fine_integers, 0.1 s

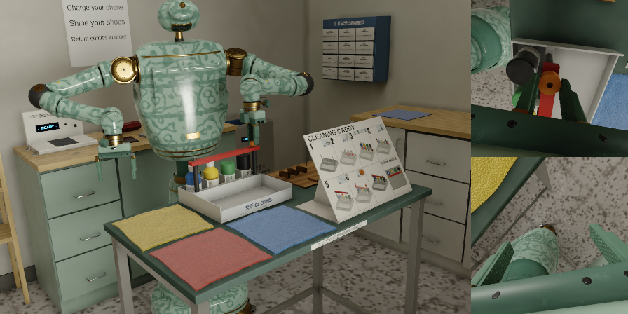R 273 -333 114, 16 -4 -99, -29 -96 0, 110. L 350 180 196, 1 1 -100, 99 16 1, 29. Base. Camera 1879 -486 610, -90 35 -27, 37 93 -5
27285,-33271,11393,30784,-4517,2571,11000,35031,17956,19557,20268,23926,214,2898,0,0,0

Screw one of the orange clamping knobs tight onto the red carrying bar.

27263,-33262,11398,30783,-4518,2577,11000,34982,17992,19621,24175,20092,308,2329,1,15,4
